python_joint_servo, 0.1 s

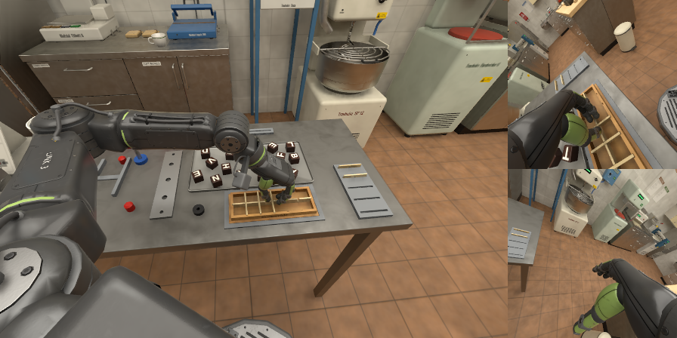R joints 144 77 -97 101 95 -99 24, 391 -412 348, 0 0 -100, 100 0 0, 96, tips 15 -12 123, 21 106 124, 4 106 125, -13 107 122, -28 104 102. L joints 81 58 -86 122 81 -56 4, 403 132 37, -2 6 -100, -48 87 6, 14, tips 15 -32 125, 24 -61 125, 6 -61 126, -10 -40 65, -21 -39 57. Torso joints 395. Base. Head 27 47. Camera 93 35 485, 61 31 -73, 45 -89 0
right.servo_j([2.506, 1.348, -1.689, 1.757, 1.665, -1.721, 0.413])
right.gripper.move(0.096)
right.move_thumb(0.015, -0.012, 0.123)
right.move_index(0.021, 0.106, 0.124)
right.move_middle(0.004, 0.106, 0.125)
right.move_ring(-0.013, 0.107, 0.122)
right.move_little(-0.028, 0.104, 0.102)
left.servo_j([1.414, 1.006, -1.509, 2.132, 1.417, -0.970, 0.068])
left.gripper.move(0.014)
left.move_thumb(0.015, -0.032, 0.125)
left.move_index(0.024, -0.061, 0.125)
left.move_middle(0.006, -0.061, 0.126)
left.move_ring(-0.010, -0.040, 0.065)
left.move_little(-0.021, -0.039, 0.057)
torso.move(0.395)
base.move(0.000, 0.000, 0.000)
head.move(0.463, 0.812)

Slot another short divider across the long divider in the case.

left.servo_j([1.434, 1.005, -1.495, 2.133, 1.440, -0.992, 0.073])
left.move_index(0.024, -0.060, 0.126)
left.move_middle(0.006, -0.062, 0.126)
left.move_little(-0.021, -0.039, 0.059)
